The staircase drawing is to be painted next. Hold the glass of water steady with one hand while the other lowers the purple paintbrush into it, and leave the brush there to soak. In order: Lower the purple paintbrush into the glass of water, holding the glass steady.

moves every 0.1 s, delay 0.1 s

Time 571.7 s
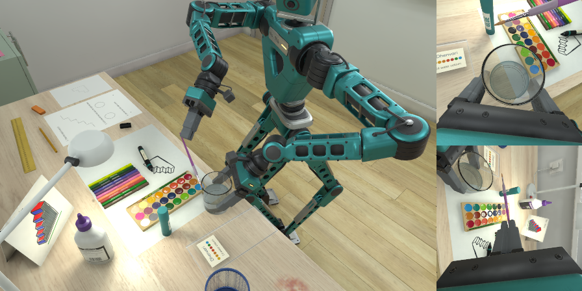C543 R477640413464561430466421449003e484597524 L499675391433574491486500599081e606614385

R501491496504485511500
R502491496504485511500
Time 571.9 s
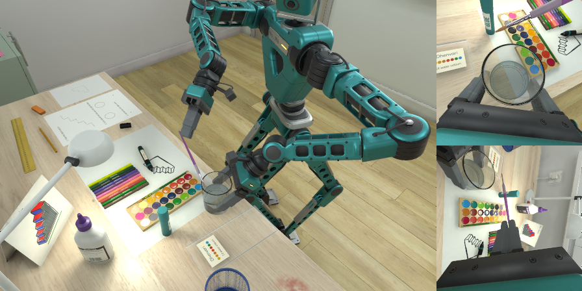C543 R477638412466561428479421443003e485595524 L499675391433574491486500599081e606614385

R502491496504485511500
R501491496504486511500
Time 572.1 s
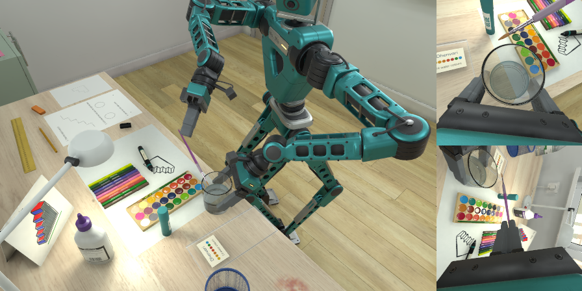C543 R478636411470560426493421439003e485594524 L499675391433574491486500599081e606614385

R501491496504486511500
R502492496503485511500
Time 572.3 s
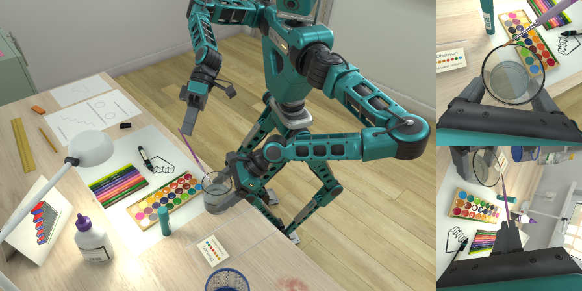C543 R478634410473560425506423436003e485593524 L499675391433574491486500599081e606614385

R502493496503485512500
R501493497503486511500
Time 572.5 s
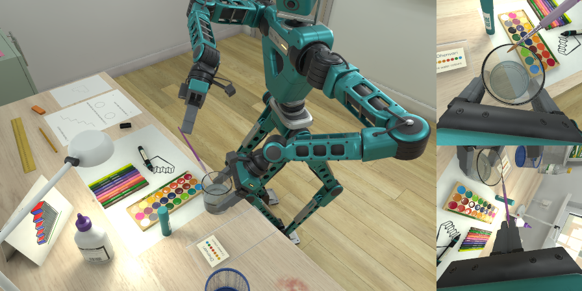C543 R478632409477560424520426436003e485592524 L499675391433574491486500599081e606614385

R502493497502487510500
R501495497502488509500
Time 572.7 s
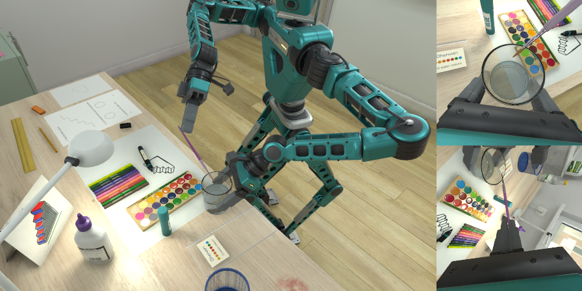C543 R479630408480560423533430437003e485592524 L499675391433574491486500599081e606614385

R501495497502489509500
R501496497502491507500
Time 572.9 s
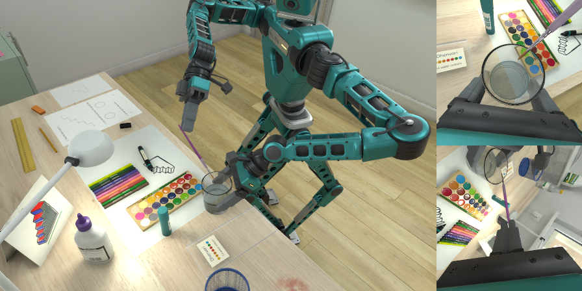C543 R479629408483560422544434439003e485593524 L499675391433574491486500599081e606614385

R501497498501494505500
R500499499500497503500
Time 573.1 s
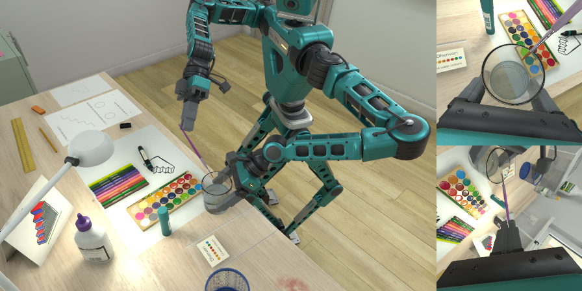C543 R479628407485560422552437442003e485593524 L499675391433574491486500599081e606614385

hold
hold
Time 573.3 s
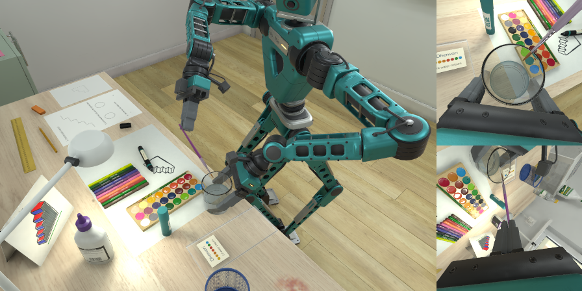C543 R479628407486560421555439443003e485593524 L499675391433574491486500599081e606614385

R502508499
R505516497
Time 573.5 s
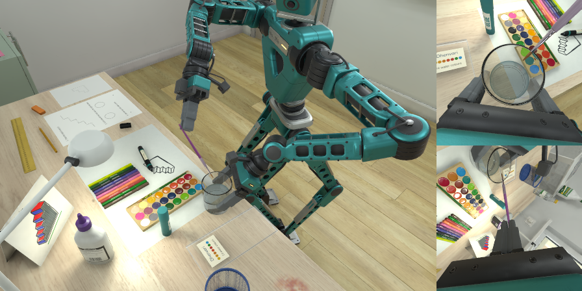C543 R479628407486560421555439443003e485593524 L499675391433574491486500599081e606614385

R509524495
R511530494
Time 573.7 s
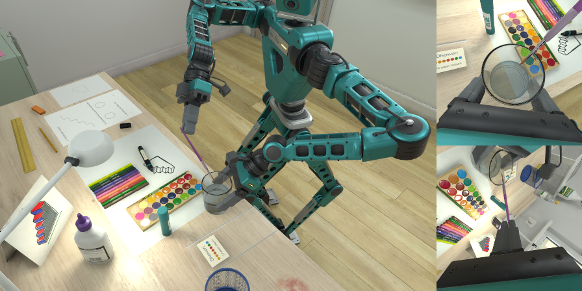C543 R480631406486560421555439443003e485595523 L499675391433574491486500599081e606614385

R511533493501500500500
R511532493e506510489
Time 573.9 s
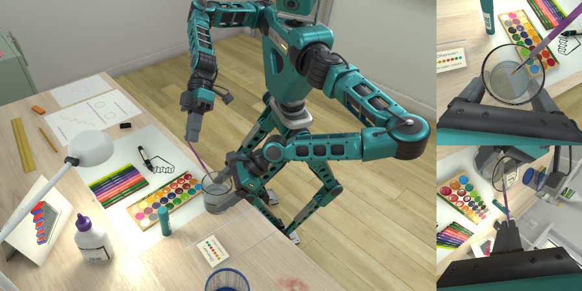C543 R483638405486560421555439443003e486597521 L499675391433574491486500599081e606614385

R509526494
R507520496
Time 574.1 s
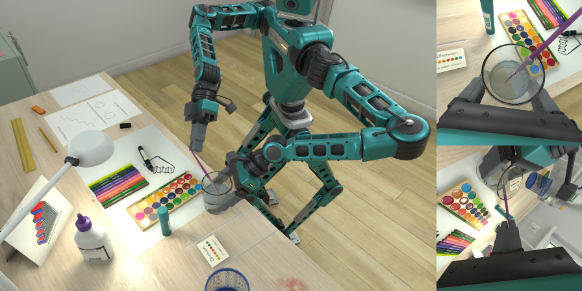C543 R485645403486561422555439443003e487600519 L499675391433574491486500599081e606614385

R506514497
R505509497
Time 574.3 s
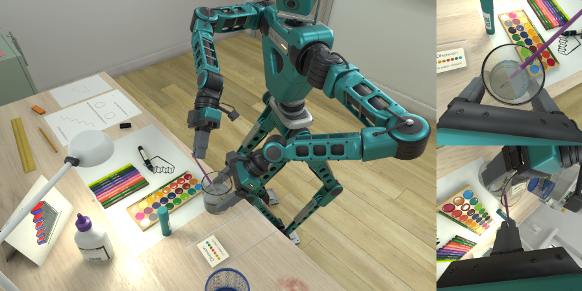C543 R487650402486560422555439443003e488602517 L499675391433574491486500599081e606614385

R503505498
hold
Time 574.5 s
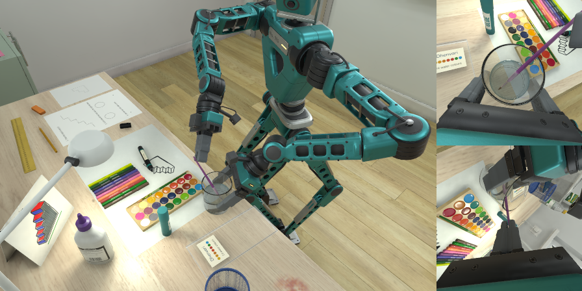C543 R488652402486561422555439443003e489603516 L499675391433574491486500599081e606614385

hold
hold
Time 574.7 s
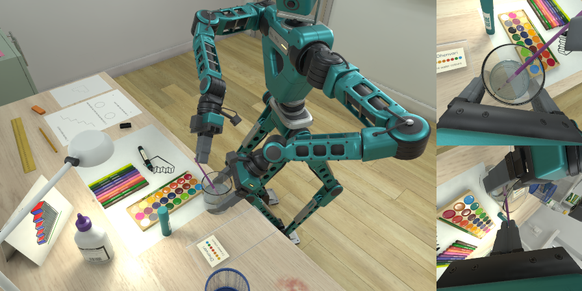C543 R488652401486561422555439443003e489603516 L499675391433574491486500599081e606614385

R500499500500500500523
hold
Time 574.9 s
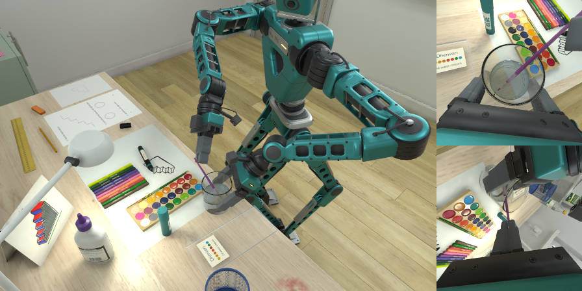C543 R488652401486561422555439443003e489603516 L499675391433574491486500599081e606614385

hold
hold
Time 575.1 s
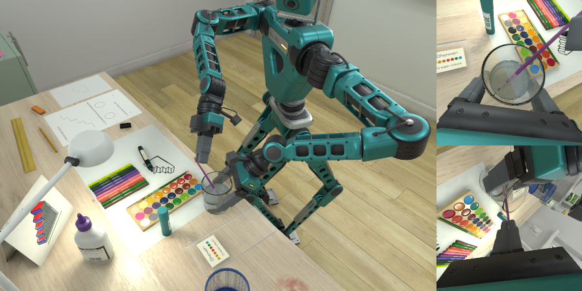C543 R488652401486561422555439443005e489603516 L499675391433574491486500599081e606614385

hold
hold
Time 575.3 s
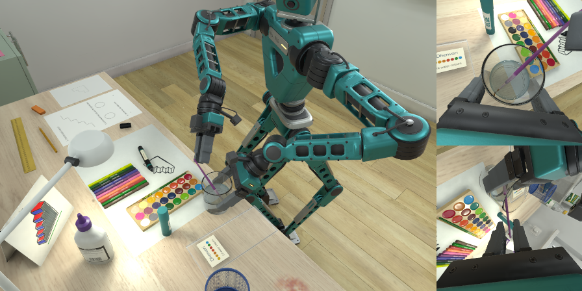C543 R488652401486561422555439443023e489603516 L499675391433574491486500599081e606614385

R500498503
R501495507
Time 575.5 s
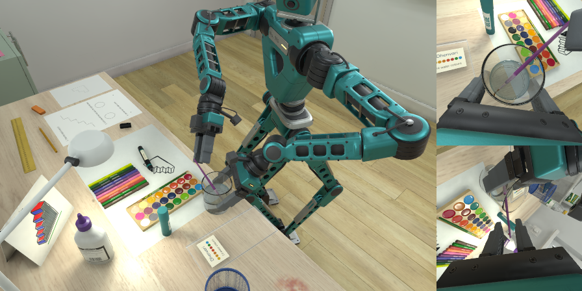C543 R488652401486561422555439443026e489603516 L499675391433574491486500599081e606614385

R502491512
R501487517
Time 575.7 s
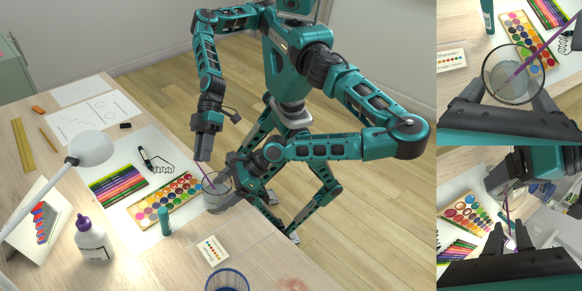C543 R488651403486561422555439443026e488602517 L499675391433574491486500599081e606614385

R500484521500500500507 L500497500
R498482524 L500491500
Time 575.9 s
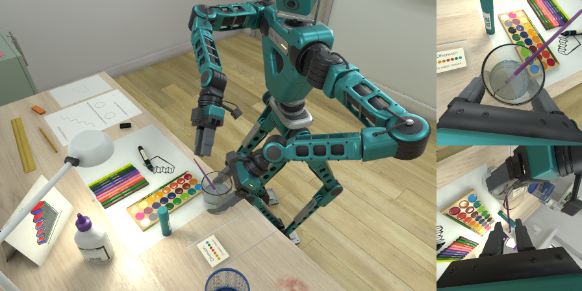C543 R489648407486561422555439443026e486599521 L499675391433574491486500599081e606614385

R497481524500500500510 L499485495500499500500
R497481523 L498483487500498500500
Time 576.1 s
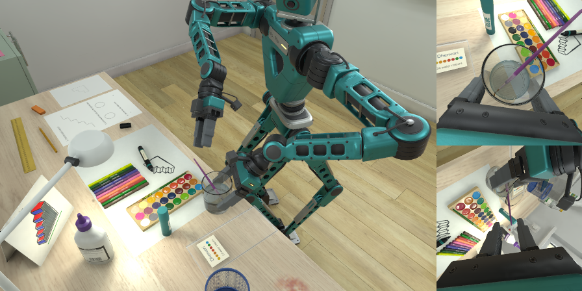C543 R488644412485560422555439443033e483596526 L499673391434574491486500599081e606614385

R497485519 L496487476500496501500
R498490513 L494493467500494501500
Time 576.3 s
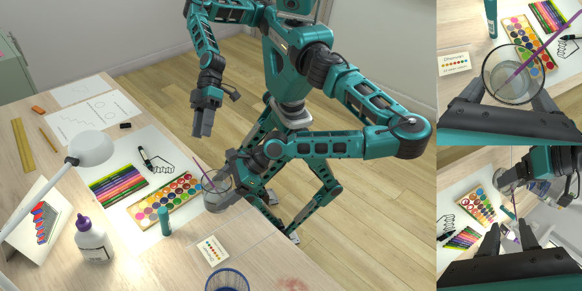C543 R488640417485560422555439443038e481592531 L499670388434575490485500599081e607614385

R499494507 L492498462500493500500
L490499461499493500500
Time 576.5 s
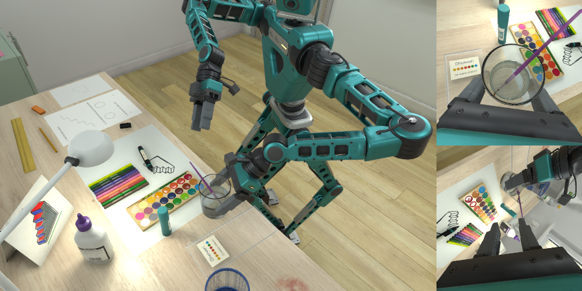C543 R487637420485560422555439443038e480591534 L497668381434574487481500598081e606614385

R500500501500500500503 L487498462499493501500
L484499463500493501500
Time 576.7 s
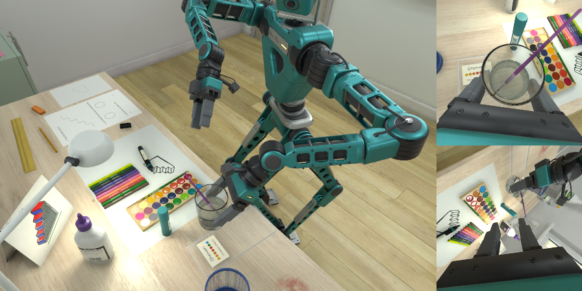C543 R487637421485560422555439443038e480590535 L495668372435575484475500597081e603613384

L482499465500493500500
L479499467499493500500
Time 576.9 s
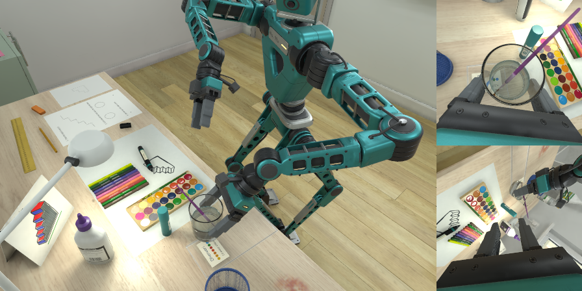C543 R487637421485560422555439443038e480590535 L491668364436574480470500595081e599613383

L477499469499493500500
L474498471500493501500
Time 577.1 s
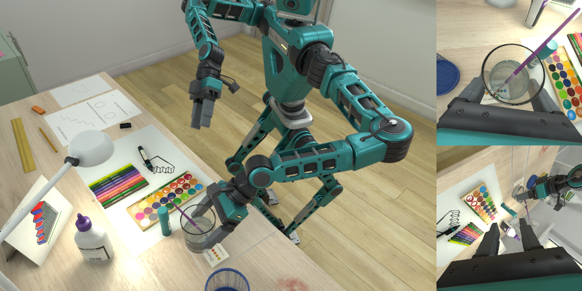C543 R487637421485560422555439443041e480590535 L487668357437574477465500594081e592613381

Re500500501 L472498473500493501500e464494496
L472499476499493500500
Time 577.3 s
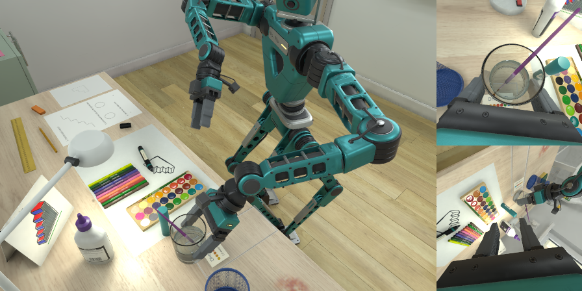C543 R487637421485560422555439443041e480590535 L481668350439574474460500592081e585612380

L472497478499494500500
L472499482500495500500
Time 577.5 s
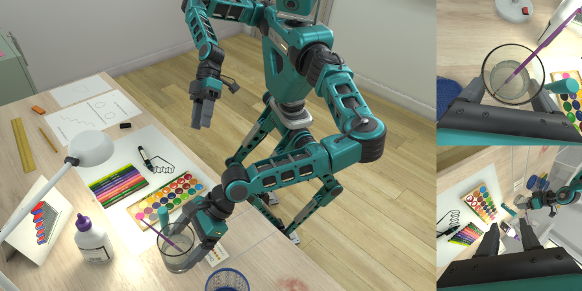C543 R487637421485560422555439443041e480590535 L474668344440574470455500589081e577611380

L474500484500495501500
L476503487499495501500
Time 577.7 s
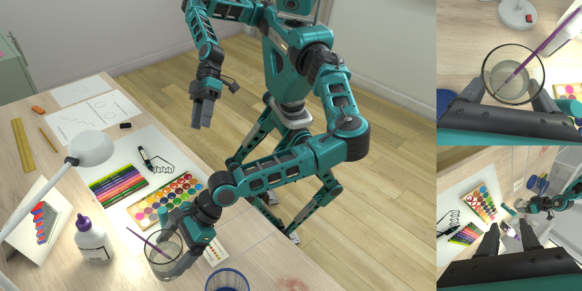C543 R487637421485560422555439443041e480590535 L468668340442575468452500588081e568610380

L483507491
L491510495500498500500
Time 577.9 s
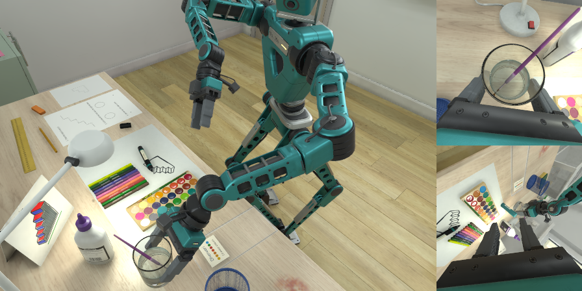C543 R487637421485560422555439443041e480590535 L463669337443574466448500586081e561611381

L497511497
L499509500
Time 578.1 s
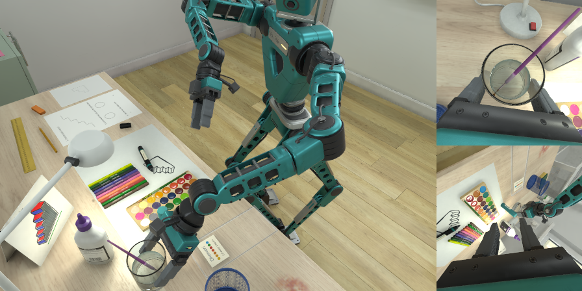C543 R487637421485560422555439443041e480590535 L461672336443574465447500585081e558612382

L501506500
hold
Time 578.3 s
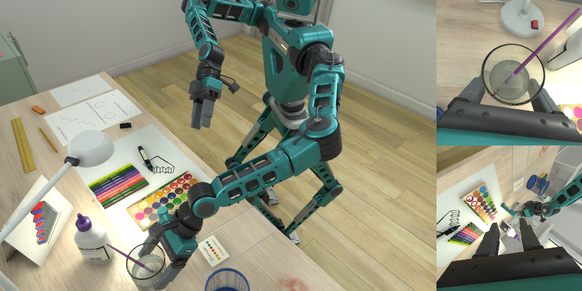C543 R487637421485560422555439443041e480590535 L460674335443574465447500585081e557613383

hold
L500501501500500500513
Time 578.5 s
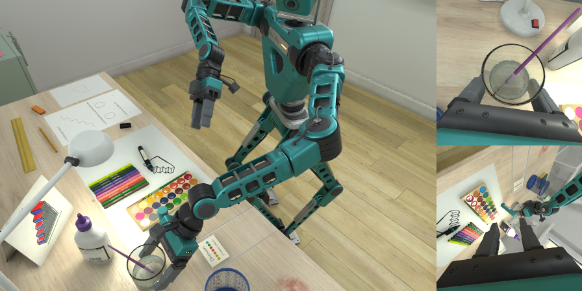C543 R487637421485560422555439443041e480590535 L460675335443574465447500585081e557613383

hold
L500500500
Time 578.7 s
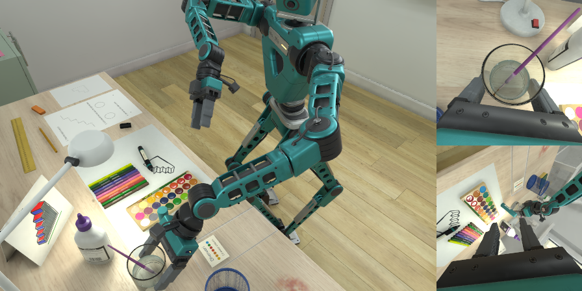C543 R487637421485560422555439443041e480590535 L460675335443574464447500585081e557613383

L500500500
hold
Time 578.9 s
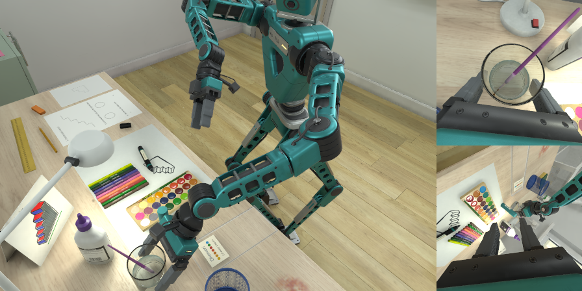C543 R487637421485560422555439443041e480590535 L460675335443574465447500585093e557613383

hold
L501499500
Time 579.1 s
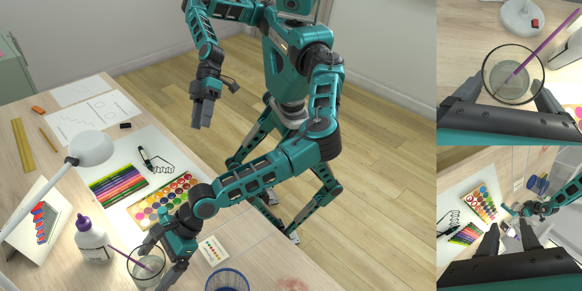C543 R487637421485560422555439443041e480590535 L460675336443574465447500585094e557613383

L504495502
L508489505
